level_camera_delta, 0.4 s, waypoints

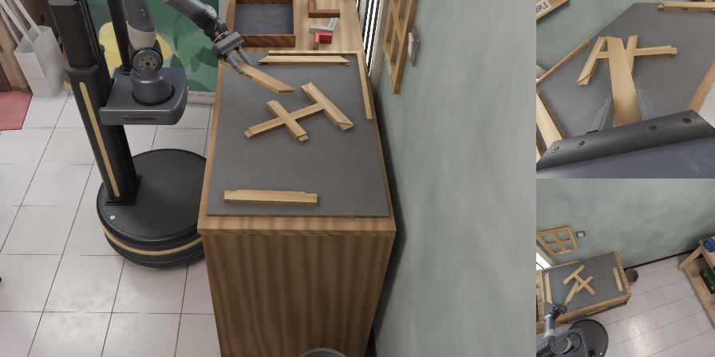R -97 1136 1617, 61 59 -53, -66 1 -75, 40. Base. Camera 1253, -1 73 69, 100 1 0

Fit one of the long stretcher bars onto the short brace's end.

R509501488502467504486 B500500500
